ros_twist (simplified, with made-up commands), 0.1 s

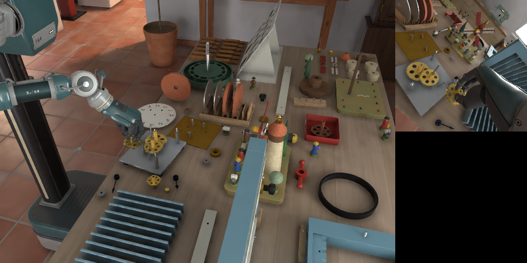R 532 -247 954, 0 -1 -100, 98 20 0, 5, tips 16 37 124, 24 57 125, 6 56 125, -10 42 57, -22 42 51. Base. Camera 952 -994 1622, -21 76 -62, 97 25 -2

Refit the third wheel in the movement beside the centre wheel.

twist: {linear: {x: -0.011, y: 0.123, z: 0.084}, angular: {x: 0.00, y: 0.00, z: 0.00}}
gripper: {position: 0.000}
thumb: {thumb_x: 0.000, thumb_y: 0.000, thumb_z: 0.000}
index: {index_x: 0.000, index_y: 0.000, index_z: 0.000}
middle: {middle_x: 0.000, middle_y: 0.000, middle_z: 0.000}
ring: {ring_x: 0.000, ring_y: 0.000, ring_z: 0.000}
little: {little_x: 0.000, little_y: 0.000, little_z: 0.000}
cmd_vel: {linear: {x: 0.000, y: 0.000}, angular: {z: 0.00}}
